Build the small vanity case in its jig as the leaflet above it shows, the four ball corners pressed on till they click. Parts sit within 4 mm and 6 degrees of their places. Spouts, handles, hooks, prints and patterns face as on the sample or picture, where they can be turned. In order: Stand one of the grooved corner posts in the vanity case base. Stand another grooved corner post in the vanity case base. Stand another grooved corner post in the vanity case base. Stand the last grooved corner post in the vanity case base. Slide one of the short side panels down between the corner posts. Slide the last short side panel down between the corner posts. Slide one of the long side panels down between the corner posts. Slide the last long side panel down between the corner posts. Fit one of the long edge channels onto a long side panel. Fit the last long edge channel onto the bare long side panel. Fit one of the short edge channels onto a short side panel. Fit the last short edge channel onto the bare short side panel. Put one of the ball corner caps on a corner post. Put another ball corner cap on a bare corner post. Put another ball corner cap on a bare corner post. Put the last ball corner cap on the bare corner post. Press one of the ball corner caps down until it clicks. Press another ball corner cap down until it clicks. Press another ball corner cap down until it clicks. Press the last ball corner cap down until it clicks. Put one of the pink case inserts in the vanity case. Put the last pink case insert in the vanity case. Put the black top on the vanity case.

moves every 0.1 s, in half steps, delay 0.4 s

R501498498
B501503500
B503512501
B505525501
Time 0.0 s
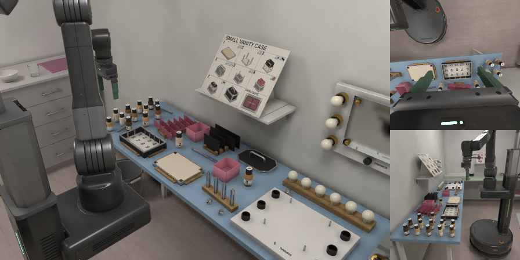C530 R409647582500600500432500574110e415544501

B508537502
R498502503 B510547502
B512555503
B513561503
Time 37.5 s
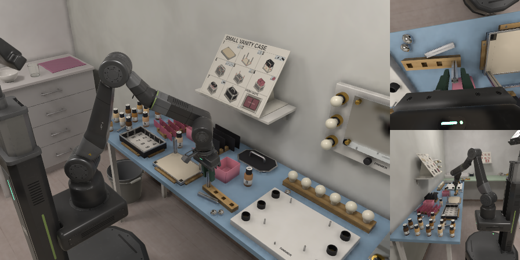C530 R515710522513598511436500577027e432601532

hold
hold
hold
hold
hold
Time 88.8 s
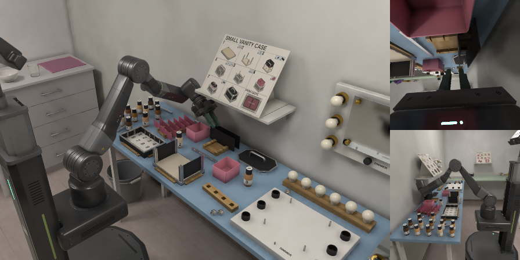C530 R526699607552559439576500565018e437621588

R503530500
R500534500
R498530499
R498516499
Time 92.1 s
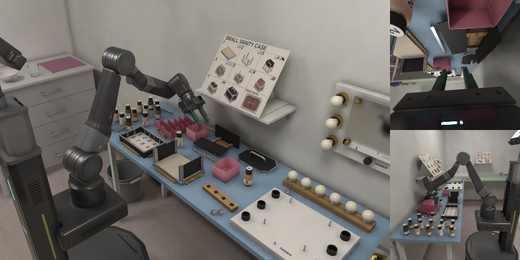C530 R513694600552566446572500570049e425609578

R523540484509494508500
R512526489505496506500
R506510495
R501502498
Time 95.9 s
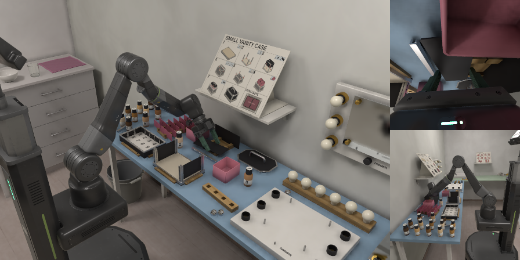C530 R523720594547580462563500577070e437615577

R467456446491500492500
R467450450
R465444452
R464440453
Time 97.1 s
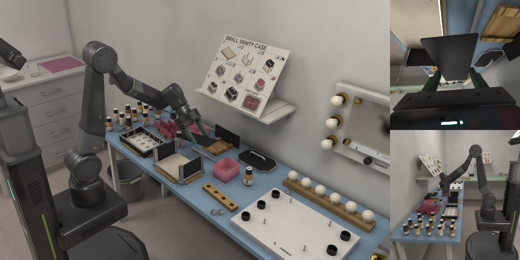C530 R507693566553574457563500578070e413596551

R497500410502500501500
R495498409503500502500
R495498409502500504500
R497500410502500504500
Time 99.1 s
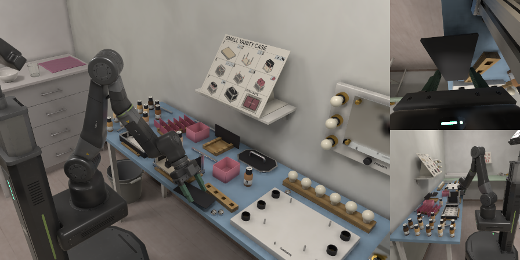C530 R504718504547580462563500577070e425598530

R496518499505498496500
R498516499506500495500
R500514500506500495500
R499510502505500496500
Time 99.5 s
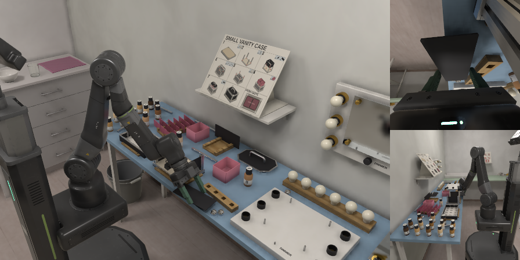C530 R504721504547580462563500577070e427598529

hold
hold
hold
R497502500499500502512
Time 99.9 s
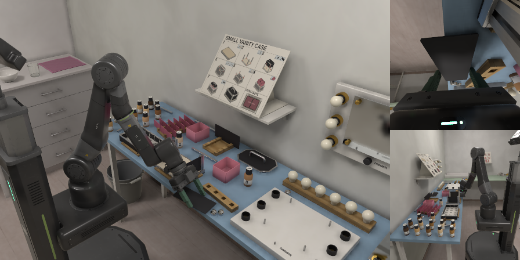C530 R504724504550579465563494578070e429599525

hold
hold
hold
hold
hold
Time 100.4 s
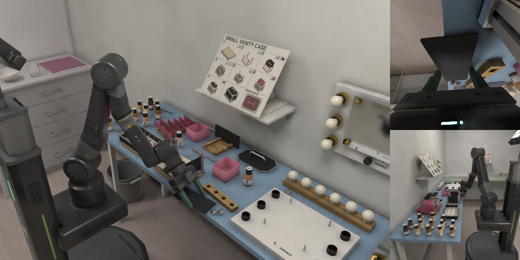C530 R504724504550579466563493577070e429599525

hold
hold
R500492500501500506500
R497484500506498509500
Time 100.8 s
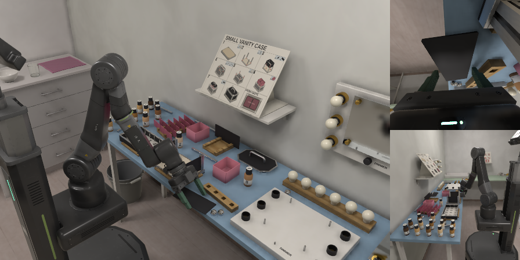C530 R503724504550579466563493577081e429599525

R497478498508498510500
R496480499506500512500
R490488500510500514500
R485494497515498513500
R485498494518498513500
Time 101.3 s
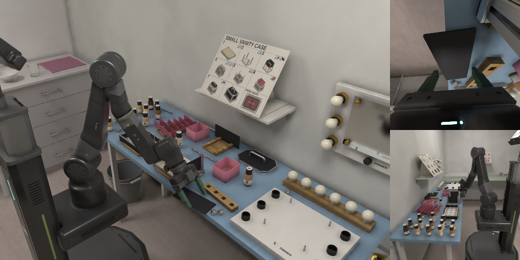C530 R503722503547582469563494578082e427599526

R485500494517500514500
R483502493520498517500
R475506487528496519500
R470512484537494524500
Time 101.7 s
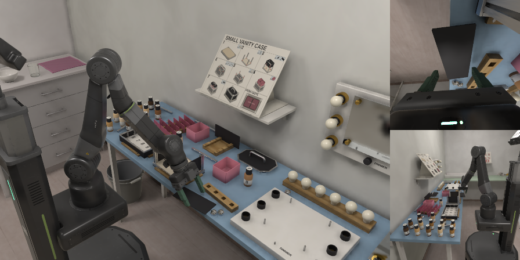C530 R501720502540589477562492578082e423597530

R476512488542492513500
R488510496545494492500
R493506500546496476500
R494504501549498468500
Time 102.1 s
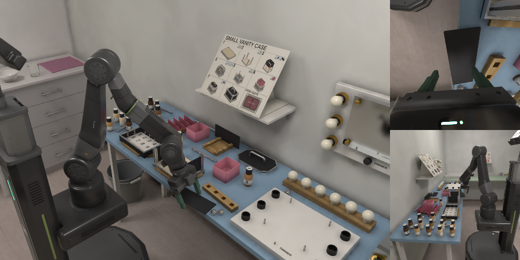C530 R498721500530595491563488577082e422597528

R496502502550498467500
R499502502550496467500
R497502500548496465500
R496502499550496464500
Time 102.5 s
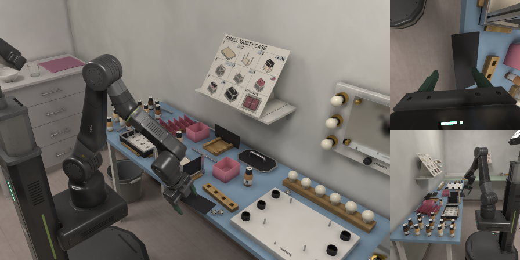C530 R495723499535590527557457570082e424598519

R494502498550494464500
R493502495550494464500
R492502494547494464500
R492502494547494464500
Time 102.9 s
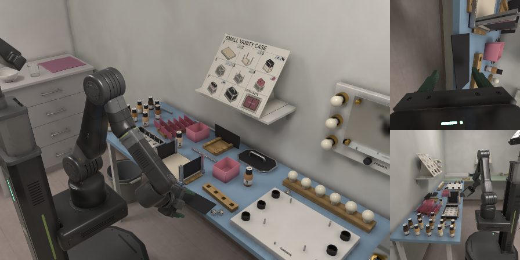C530 R494724499552567553543426553082e429604502

R491502496539496471500
R492502497528496478500
R496500499516498487500
hold
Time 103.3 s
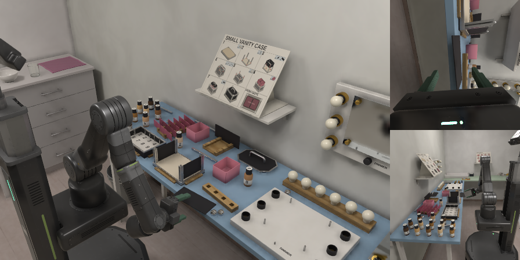C530 R493724497562529572518404523082e438618480

hold
hold
hold
hold
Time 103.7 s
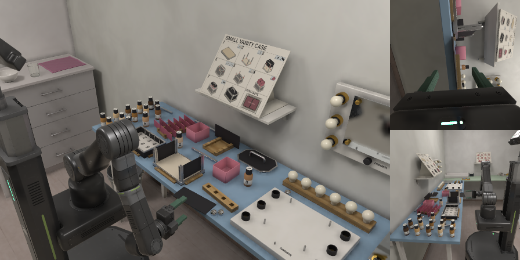C530 R492725496563501577501400501082e443631468

R501500506
hold
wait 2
R506500509500498500460
R511500515500498500460
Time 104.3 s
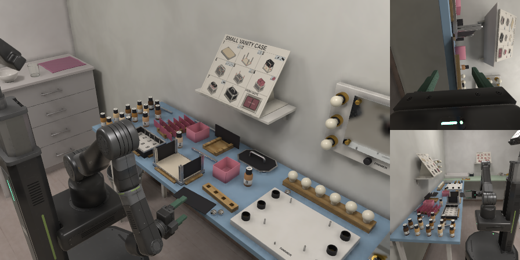C530 R492725497563501577501400501082e443631468

R513500519500500500460
R513498519
R515498517498500499460
R513498516498500499476
hold
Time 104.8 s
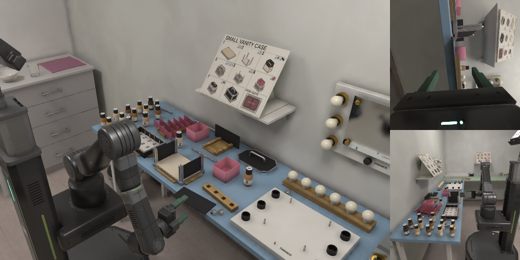C530 R493725498563501578501400501081e445632469

hold
hold
hold
hold
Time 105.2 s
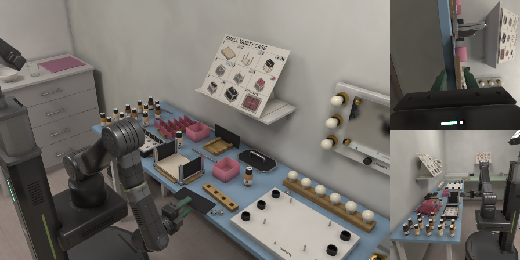C530 R496725502563501578501400501042e447631471

hold
R500500503500500500482
hold
hold
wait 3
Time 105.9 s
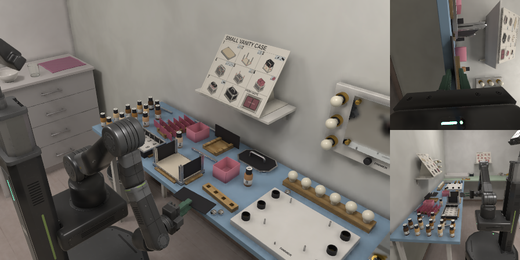C530 R497725502563501578501400501018e447631472

hold
hold
R497482498
R495462494
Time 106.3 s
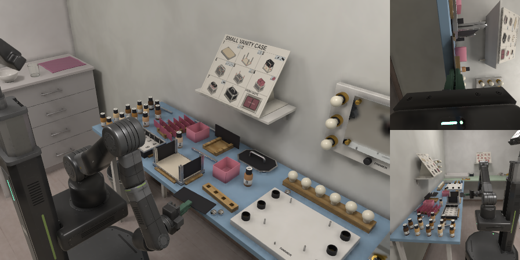C530 R497725502563501578501400501002e447631472

R493442493
R493428495499500502500
R494410498494500505500
R494400501489500509500
R494396508483502515500
R493400517476502520500
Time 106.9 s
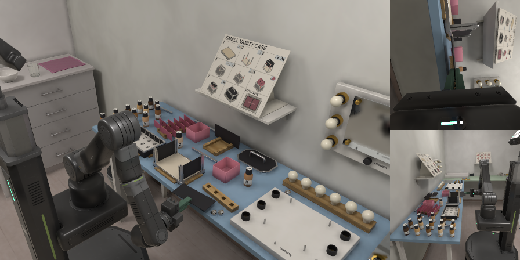C530 R496718501563502578501400502002e443626475

R489406534472504522500
R482416546471504524500
R480442550466504528500
R480466547463504533500
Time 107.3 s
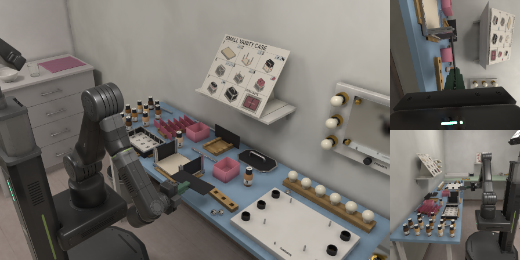C530 R495701501563510577506400508002e428607490

R477482550459504537500
R473490557457506538500
R469496566455506540500
R466502574457506541500
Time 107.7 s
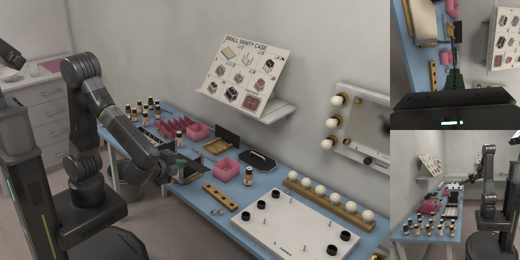C530 R491681509560541569527409531002e406594517

R465506571459506542500
R467508562460506540500
R469508552460504540500
R472508547460504540500
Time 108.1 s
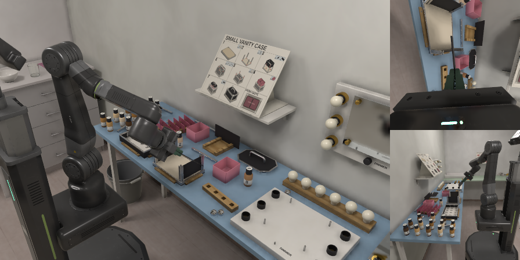C530 R487678519548570552548429552002e386591532

R473512549468504532500
R474516555480504522500
R478520546487504515500
R485522529489502512500
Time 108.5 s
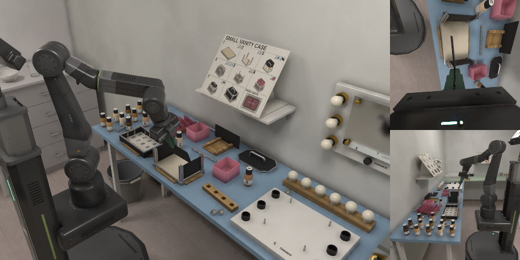C530 R479680534521595521568470567002e380591531

R491514513
hold
hold
R500500500499500502500
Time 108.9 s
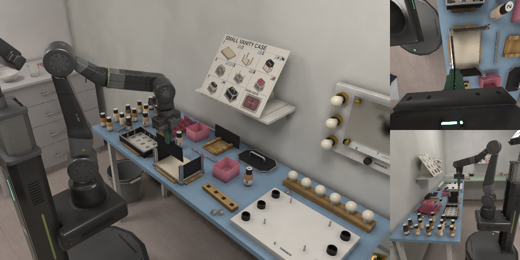C530 R474683545503600503573496568002e387591531

hold
hold
hold
hold
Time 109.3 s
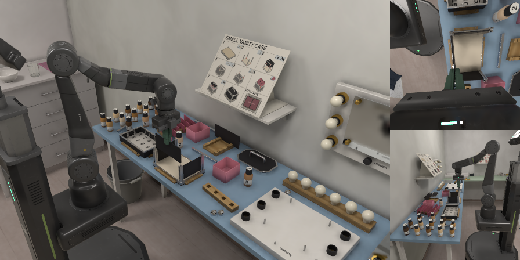C530 R473685547500600501573499568002e388591532

hold
R498500499
hold
R498498499
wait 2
R494496505495500494500
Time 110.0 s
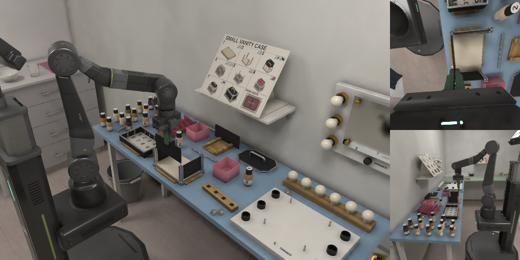C530 R473685547500600500573500568002e389591532

R489494509489500488500
R490500508
R498510503497500498500
R502514501
R500514500
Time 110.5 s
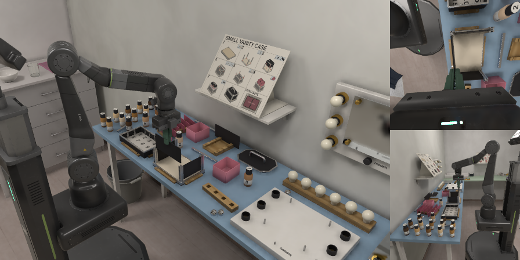C530 R473685547501600499573500568002e388591531

R497508500
R496504502
R499506502503500502500
R501508498507500505500
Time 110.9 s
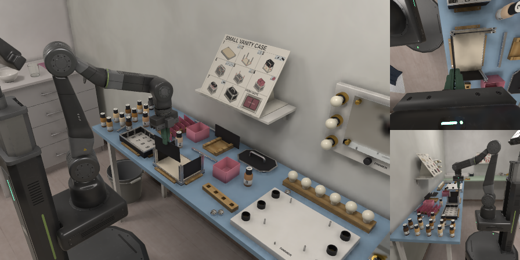C530 R472686548505600495573500568002e386591531

R502508497505500506500
R502506497504500505500
R501508498504500505500
R502508497503500502500
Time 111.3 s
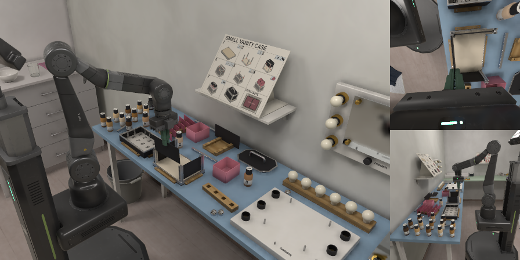C530 R471688548504600495573500568002e387591531

R501506498502500501500
hold
hold
hold
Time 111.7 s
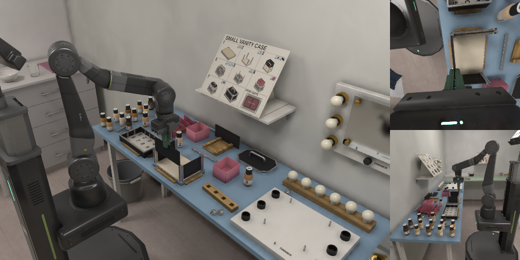C530 R472689547501600499573500568002e390591532

R500516500
R500534500
R499548502
R499550502
R499548502
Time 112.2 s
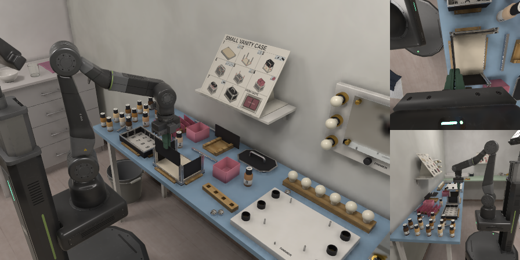C530 R472690547500600500573500568002e390591532

R500540500
R500530500
R500520500
hold
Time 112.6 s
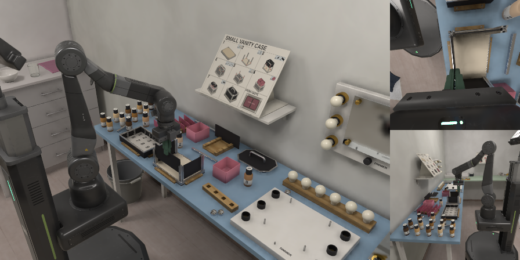C530 R472700547500600500573500568002e395591534

R498504499
hold
hold
R500504500500500500516
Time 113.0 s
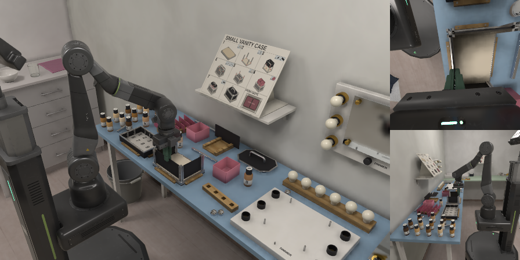C530 R472706547500600500573500568002e400592536

hold
hold
hold
hold
hold
